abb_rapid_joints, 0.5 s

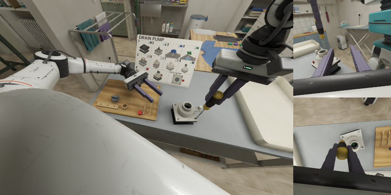R joints 109 20 -96 91 -72 91 64, 451 -57 236, 0 -1 -100, -11 99 -1, 29. L joints 67 58 -96 79 -7 81 63, 400 156 164, -26 -96 -5, -96 26 0, 50. Torso joints 376. Base. Head 32 52. Camera 132 40 527, 52 32 -79, 53 -85 0
T_ROB_R: MoveAbsJ [108.8,20.5,-95.6,91.3,-72.4,91.2,63.6], vmax, fine, tool0;
T_ROB_R: g_MoveTo 28.6;
T_ROB_L: MoveAbsJ [67.0,57.7,-95.9,78.7,-6.8,81.4,63.0], vmax, fine, tool0;
T_ROB_L: g_MoveTo 49.8;
Set_torso [375.7];
Set_base [0.0,0.0,0.0];
Set_head [32.0,52.3];

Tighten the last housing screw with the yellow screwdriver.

T_ROB_R: MoveAbsJ [113.4,19.7,-102.3,91.3,-67.8,86.0,128.1], vmax, fine, tool0;
T_ROB_R: g_MoveTo 18.7;
T_ROB_L: MoveAbsJ [67.2,57.7,-95.9,78.7,-6.8,81.4,63.3], vmax, fine, tool0;
Set_torso [374.0];
